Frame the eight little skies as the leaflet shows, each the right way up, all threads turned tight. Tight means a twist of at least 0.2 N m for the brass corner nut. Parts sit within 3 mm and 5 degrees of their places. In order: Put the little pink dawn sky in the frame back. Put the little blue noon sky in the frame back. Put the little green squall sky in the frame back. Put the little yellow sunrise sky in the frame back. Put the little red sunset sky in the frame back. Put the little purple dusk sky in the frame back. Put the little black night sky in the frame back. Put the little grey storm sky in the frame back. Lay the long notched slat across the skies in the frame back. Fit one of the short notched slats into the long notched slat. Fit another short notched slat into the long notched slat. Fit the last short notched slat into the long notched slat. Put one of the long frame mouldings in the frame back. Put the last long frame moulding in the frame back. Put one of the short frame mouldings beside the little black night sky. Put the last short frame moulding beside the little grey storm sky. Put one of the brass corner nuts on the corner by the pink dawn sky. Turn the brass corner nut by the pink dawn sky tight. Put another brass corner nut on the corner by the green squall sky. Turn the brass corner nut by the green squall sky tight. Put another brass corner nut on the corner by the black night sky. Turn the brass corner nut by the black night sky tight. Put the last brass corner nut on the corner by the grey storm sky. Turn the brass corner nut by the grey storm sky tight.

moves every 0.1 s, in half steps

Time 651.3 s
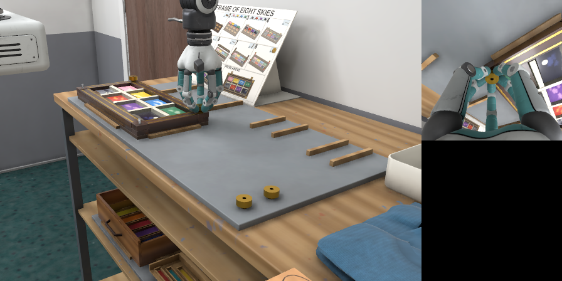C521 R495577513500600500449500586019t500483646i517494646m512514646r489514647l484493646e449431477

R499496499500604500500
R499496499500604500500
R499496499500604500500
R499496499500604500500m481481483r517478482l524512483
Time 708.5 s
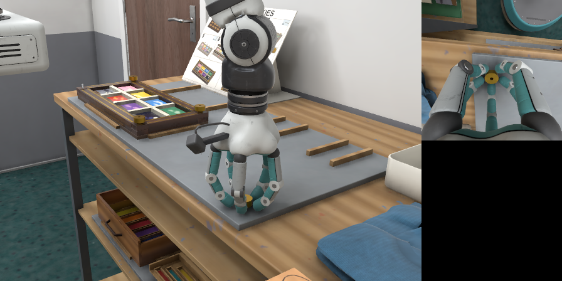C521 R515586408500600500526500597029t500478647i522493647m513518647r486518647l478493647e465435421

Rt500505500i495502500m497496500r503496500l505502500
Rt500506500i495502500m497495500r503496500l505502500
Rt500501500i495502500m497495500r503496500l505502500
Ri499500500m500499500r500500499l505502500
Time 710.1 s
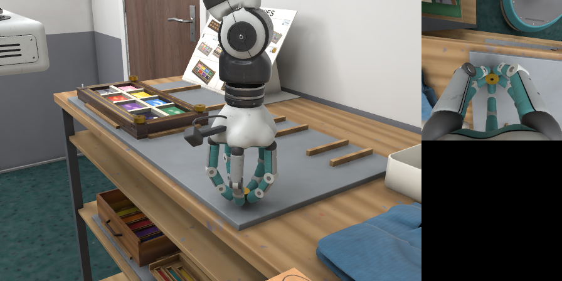C521 R513582411500600500524500597022t500482647i517494647m511515647r489516646l483495646e463433422

R451432572500478500500i488505494
R435432595500468500500i488505493m492488493l512503493
R427448607500460500500t500511494i487506492m492488492r508488492l514504492
R424472610500452500500
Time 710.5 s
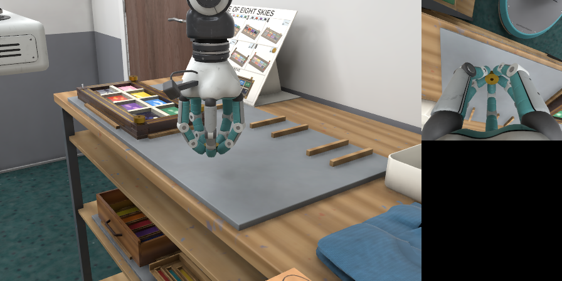C521 R500570432501600499498501600021t500482647i517495646m510515647r488515646l483495646e450420433

R426490611501446501500
R426498611501438501500i487505493m492487492r508488493
R426500611501430501500
R423500611501426501500
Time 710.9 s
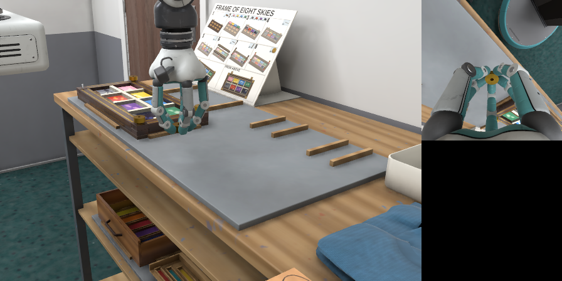C521 R484570456500600499452501588021t500482647i517495646m510515647r488515646l483495646e442415446

R424498610501424501500
R424498610501420501500
R426500611501418501500
R426500611501418501500
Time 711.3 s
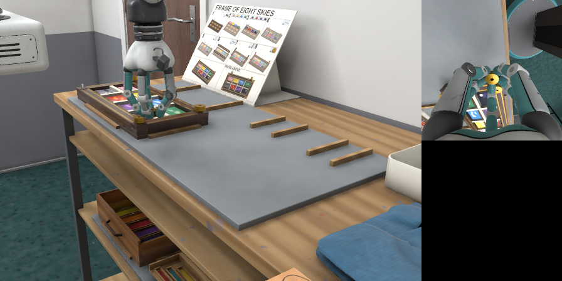C521 R468570480501600499411501546021t500482647i517495646m510515647r488515646l483495646e435414458

R426500611503418503500
R426500611503418503500
R426498611501420501500
R426498611501422501500
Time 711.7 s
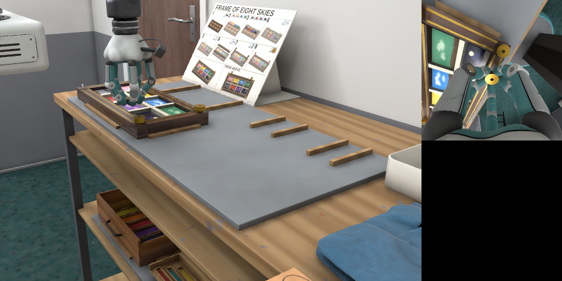C521 R452569504501600499401501487021t500482647i517495646m510515647r488515646l483495646e426414470

R426500611503424503500
R426500611503426503500
R427498612501428501500
R427498612501432501500
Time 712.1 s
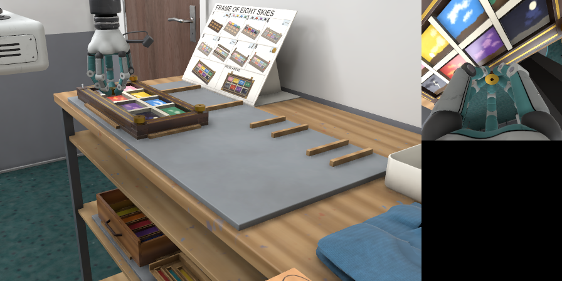C521 R436570529501600499422500438021t500482647i517495646m510515647r488515646l483495646e418417481

R426500611503436503500
R426500611503442503500
R427498612501448501500
R427498612501456501500
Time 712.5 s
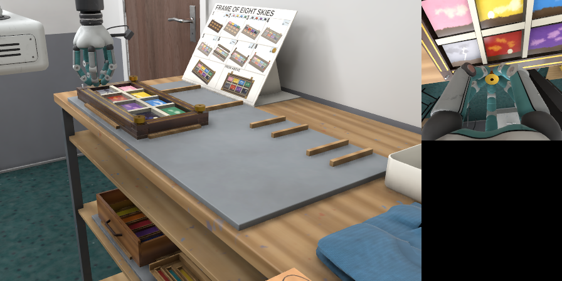C521 R421570553500600499454500411021t500482647i517495646m510515647r488515646l483495646e410423493

R427500609501462501500
R433500596501470501500
R444502582501478501500
R464508551501488501500
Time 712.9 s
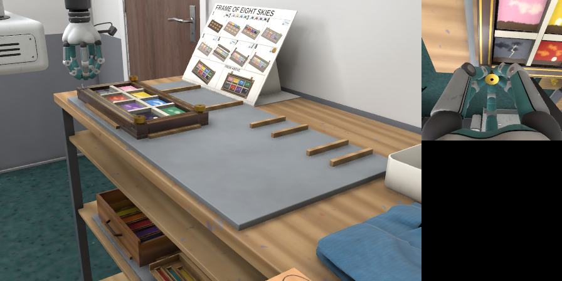C521 R407571573500600499473499404021t500482647i517495646m510515647r488515646l483495646e404432503

R483514525501494501500
R493510507
hold
hold
hold
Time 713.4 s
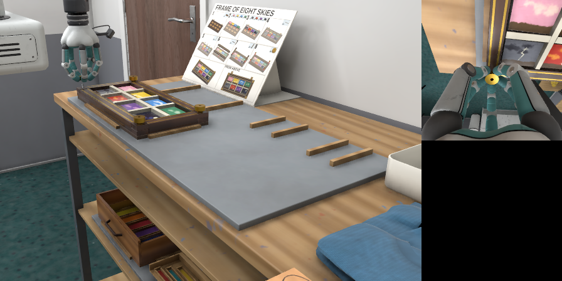C521 R406573575500600500474499403021t500482647i517495646m510515647r488515646l483495646e403435505

hold
hold
R503496494
hold
hold
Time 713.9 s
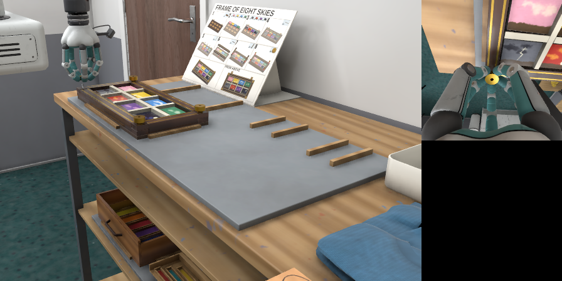C521 R406572575500600500474499403021t500482647i517495646m510515647r488515646l483495646e403435505

Rm493487493r509488493
hold
R500498497
R496500496
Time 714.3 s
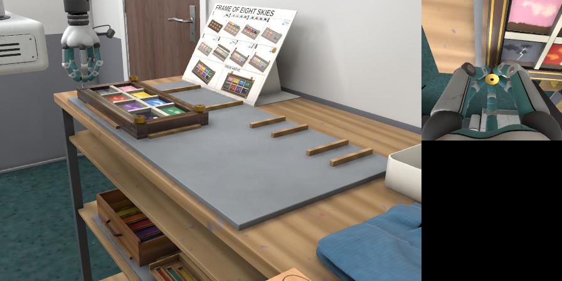C521 R406573575500600500474499403021t500482647i517494647m511515647r489516647l483495646e403435505

R493502493
R493504493
R497504497
R499506499
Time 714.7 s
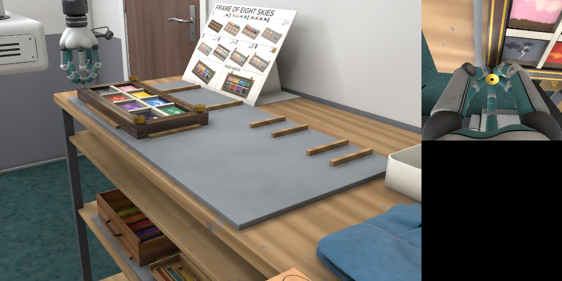C521 R405574574500600500474499403021t500482647i517494647m511515647r489516647l483495646e402435506

R500508497
R500510497
R500512497
R500498497
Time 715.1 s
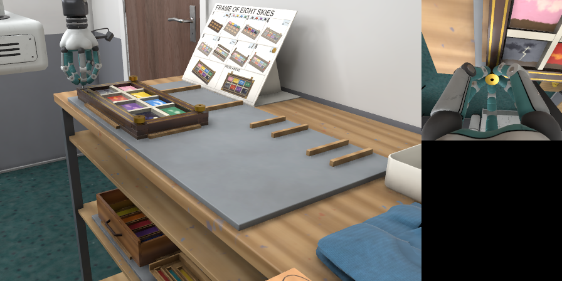C521 R405575574500600500474500403021t500482647i517494646m511515647r489516646l483495646e402436506

hold
Rt500510495i487506492m492486491r507487492l513504493
hold
hold
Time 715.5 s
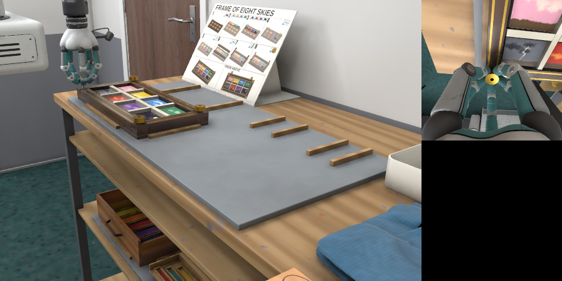C521 R405574574500600500474499403021t500482647i517494646m511515647r489515646l483495646e402436506

hold
hold
R498498496
R497496494
R498498496
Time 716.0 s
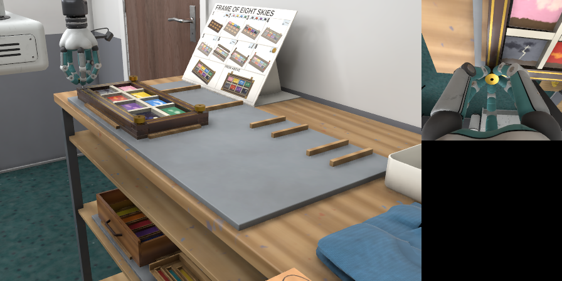C521 R405574574500600499474499403021t500482647i517494646m511515647r488515646l483495646e402436506

hold
R500500497
hold
R497498497
R499498499
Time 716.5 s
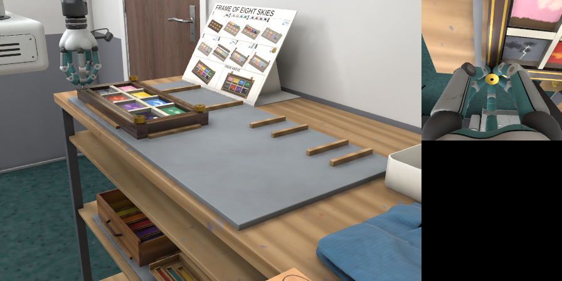C521 R405575574500600500474499403021t500482647i517494646m511515647r488515646l483495646e402436506

hold
hold
R501498499i488507493m492487492r508488493
hold
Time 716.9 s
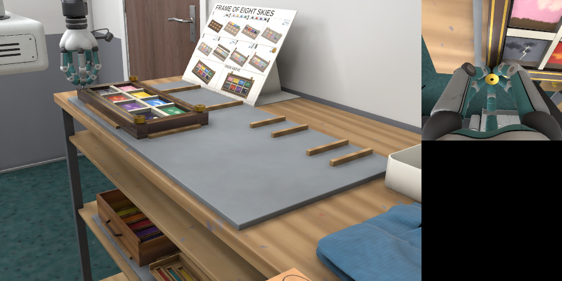C521 R405575574500600499474499403021t500482647i517495646m511515647r488515646l483495646e402436506

R501498496
hold
R498500496
R497502497
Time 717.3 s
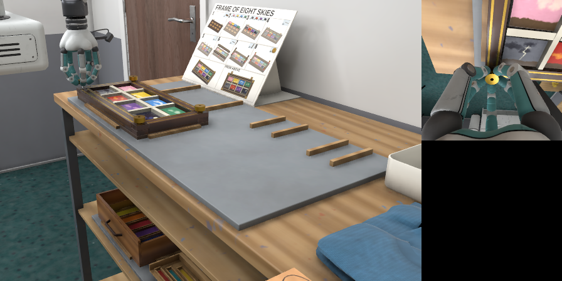C521 R405575574500600500474499403021t500482647i517495646m511515647r488515646l483495646e402436506

R499504499
R500504497
R500504497
R500504497
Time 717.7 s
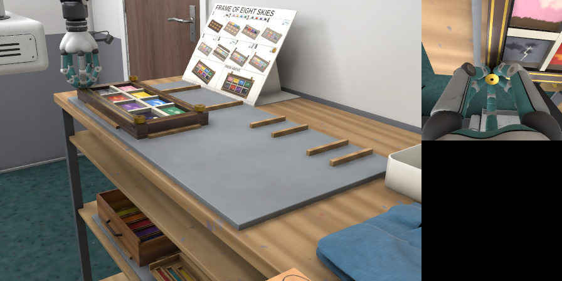C521 R405577574500600499474499403021t500482647i517495646m511515647r488515647l483495646e402437507

hold
hold
R500500497500544500500t500512494i485506491m490484490r510485490l516504491
R500500497500588500500t500518490i477509485m486478484r515479484l524507485
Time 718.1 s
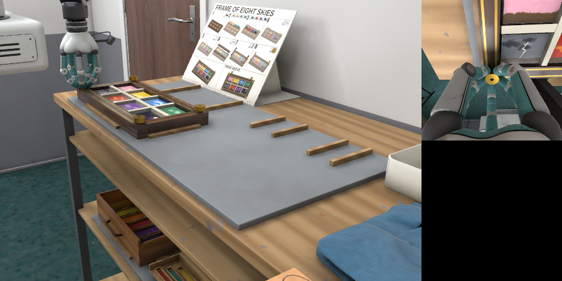C521 R405577574499600500454499411021t500482647i517495646m511515647r489515646l483495646e402437507

R501498496500604500500t500519489i475509483m485477482r516477482l525507483
R501498496500604500500i476510483m484477482l525507483
R501498496500604500500
R500498494500604500500
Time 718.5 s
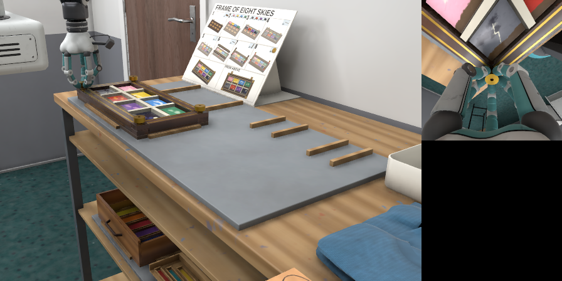C521 R405577574499600500405499469020t500483647i516494646m510515646r489515646l483495646e402437507

R500498494500604500500
R500498494500604500500
R500498494500604500500
R498498493500606500500
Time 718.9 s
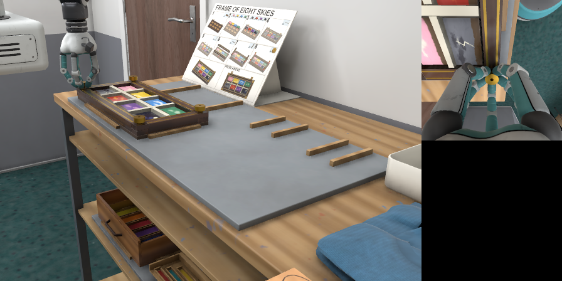C521 R405577574499600501411499545020t500483647i516494646m510515646r489515646l483495646e402436507

R498498493500606500500
R497498494500604500500
R497498494500604500500i477511484r515477482l526506482
R497498494500604500500
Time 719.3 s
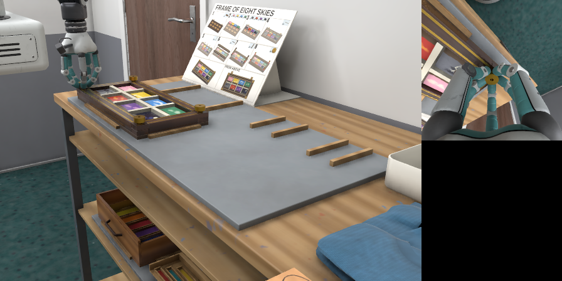C521 R405577573500600501468499595020t500483646i516494646m510515646r489516646l483495646e402436506

R497498494499604501500
R497498494499604501500
R497498494500604500500
R496498496500604500500
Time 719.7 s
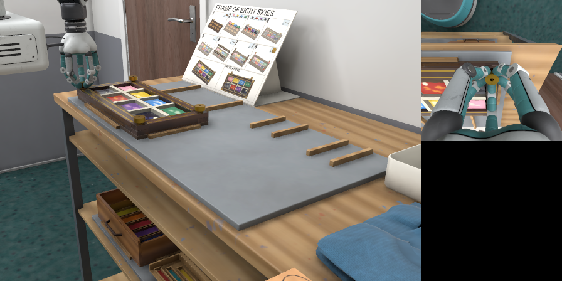C521 R405577573501600501544499590020t500483646i516495646m510515646r489516646l483495646e402436507

R496498496500604500500
R496498496500606500500
R497498497500606500500i477511484r514476482
R497498497500604500500
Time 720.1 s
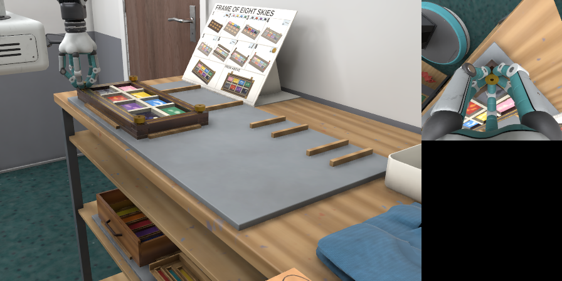C521 R405577574501600500595499533020t500483646i516495646m510515646r489515646l483495646e402437507

R497498497500604500500
R497498497500604500500
R499498499500604500500
R499498499500606500500
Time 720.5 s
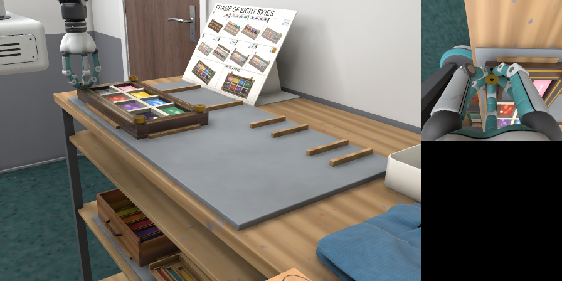C521 R405577574500600499590499457020t500483646i516495646m510515646r488515646l484495646e402437507

R499498499500608500500
R499498499500608500500t500510495i488506493m492488492r508488492l514503492
R499498499501610499500t500499500i499500500m500499500r500499500l501500500
R499498499501592499500i501500500m500501500r499500500l499500500
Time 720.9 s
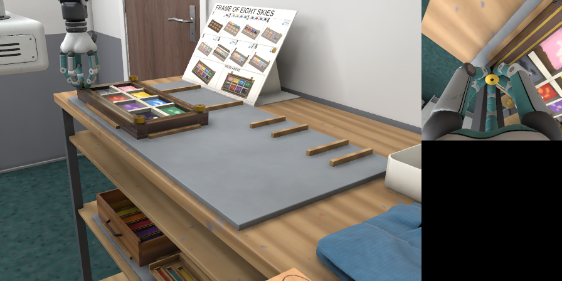C521 R405577574500600499532499405023t500482647i518494647m511516647r488516647l483495646e402437507

R499500499500550500500t500499500r499500500
R499500499500516500500i500500499m500500499r499500499l500499499
Rt500499499i501500499m500500499l499499499
Rt500495499i504499499m502503499r498503499l496498499
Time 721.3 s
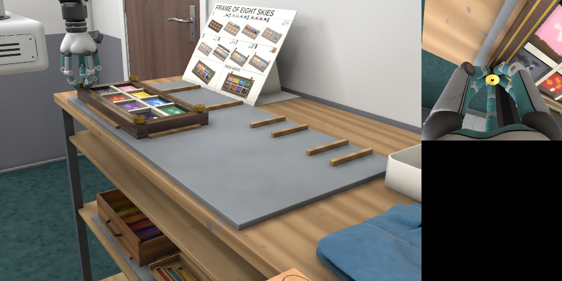C521 R405577574500600499519499402026t500481646i519494646m512518647r487517646l481495646e402437507

Rt500495500i505498500m502503499r497504500l495498500
R500498497501482501500m503503500r498504500l496498501
R498498496501442501500i502499501m501501500r500501500
R498496496500408500500
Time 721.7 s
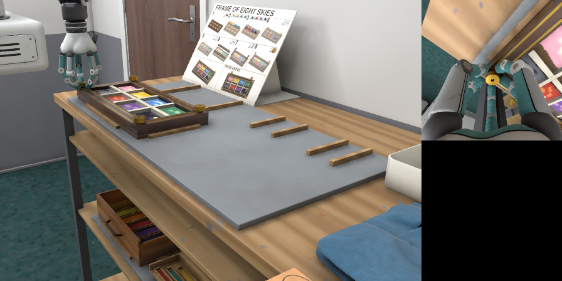C521 R404577574500600500546500411034t500476647i523492646m514520646r485521646l477493646e402437507

R498496496500394500500r501499500
R500498497500394500500
R498498496500396500500
R498498496500396500500
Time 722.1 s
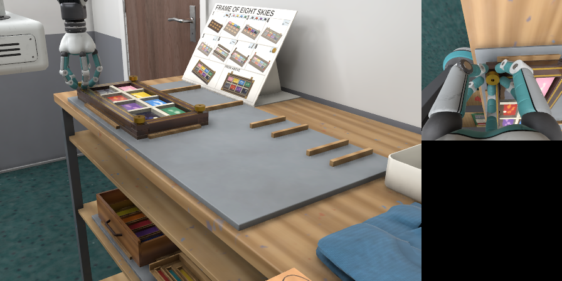C521 R404577574500600499595499470033t500476647i523492647m514520646r485520646l477493646e402437507

R500498497500396500500
R500496497500396500500
R500496497500396500500
R501498496500396500500
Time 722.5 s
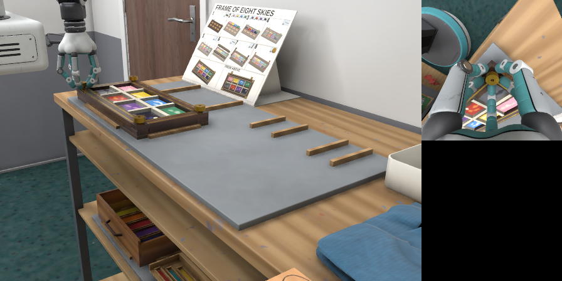C521 R404577573501600500589499545033t500476647i523492647m514520646r485520646l477493646e401437507

R501498496500396500500
R500498497500396500500
R500498497499396501500
R500498497499394501500
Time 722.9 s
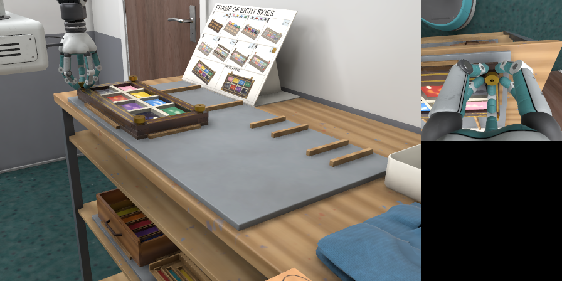C521 R405577573500600500532500595033t500476647i523492647m514520646r485520646l477493646e402437507

R501496499500396500500
R500496497500396500500
R500498497500396500500
R500498497500396500500
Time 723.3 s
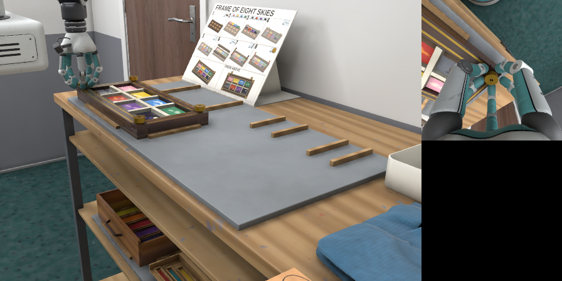C521 R405577573500600500456500590033t500476647i523492647m514520646r485520646l477493646e402437507

R500498497500396500500
R500498497500396500500
R501498499500396500500
R500498500500396500500
